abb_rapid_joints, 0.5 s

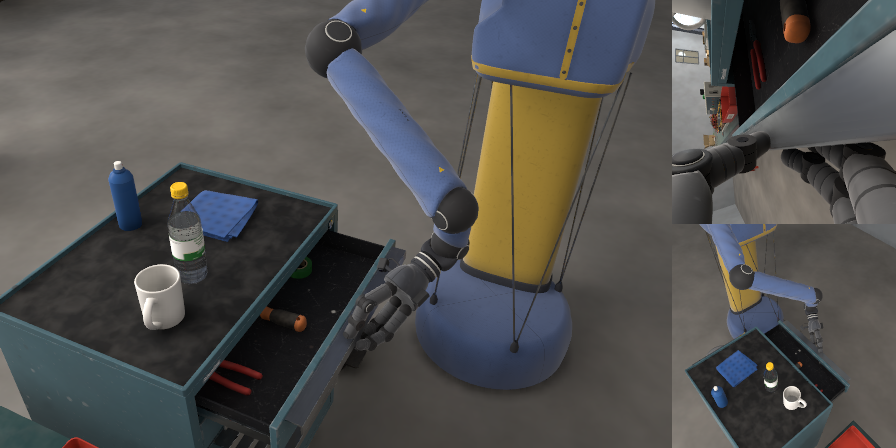R joints 76 19 -112 83 -68 -72 7, 954 -169 53, 77 -42 -47, -41 23 -88, 12, tips 0 -25 176, 15 11 177, -15 8 177. Torso joints 770. Camera 1746 127 922, -75 -33 -58, -41 91 2
MoveAbsJ [76.2,19.2,-112.1,82.5,-68.3,-71.8,7.1], vmax, fine, tool0;
g_MoveTo 12.1;
Set_thumb [0.0,-24.9,175.6];
Set_index [15.2,11.5,177.4];
Set_middle [-15.2,7.9,177.2];
Set_torso [770.2];

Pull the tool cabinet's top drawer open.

MoveAbsJ [71.9,9.6,-104.9,74.1,-78.0,-74.1,11.3], vmax, fine, tool0;
g_MoveTo 0.0;
Set_thumb [0.0,-6.7,168.6];
Set_index [15.2,-2.5,171.9];
Set_middle [-15.2,-5.2,170.9];
Set_torso [771.1];
